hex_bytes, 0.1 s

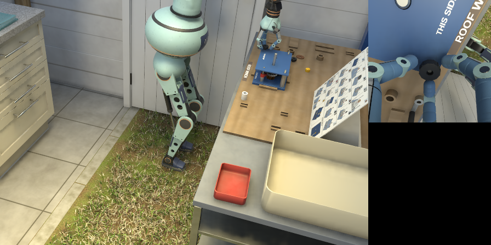R 449 804 1746, -1 100 0, -90 -1 44, 37, tips 0 -27 146, 23 13 146, -23 13 146. Base. Camera 1755, 5 59 80, 100 -8 0

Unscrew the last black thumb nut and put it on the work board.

800800800800800800BB8800800800800800800800800800800800800
